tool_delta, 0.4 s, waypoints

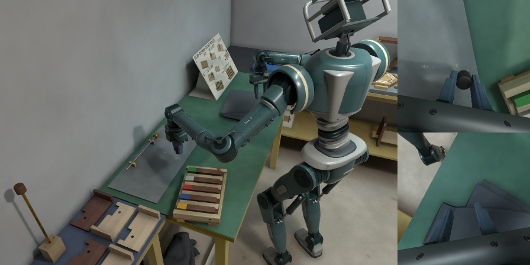R 303 848 1429, 7 98 -18, -93 0 -37, 40. L -126 917 1080, 1 100 2, 64 1 -77, 25. Base. Camera 989, -2 60 80, 100 3 0

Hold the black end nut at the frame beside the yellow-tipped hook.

R500500500 L572466454500541500475 B500500500
